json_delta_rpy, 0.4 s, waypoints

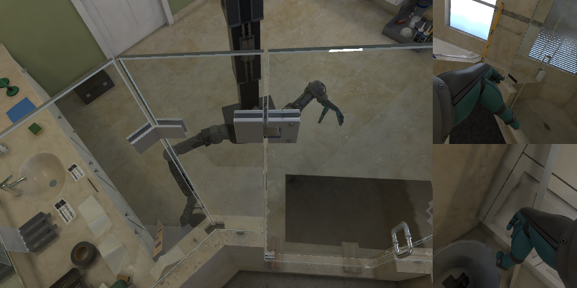R 468 -602 480, 20 -15 -97, 66 -71 24, 39, tips 15 10 115, 14 84 116, 7 43 74, -10 40 66. L 245 426 1052, 76 -33 -56, -49 -86 -16, 96, tips 15 12 123, 21 -106 124, 4 -106 125, -13 -107 122. Base. Camera 1104 -218 2668, -49 -2 -87, 20 97 -14

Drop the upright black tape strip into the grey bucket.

{"done": true}
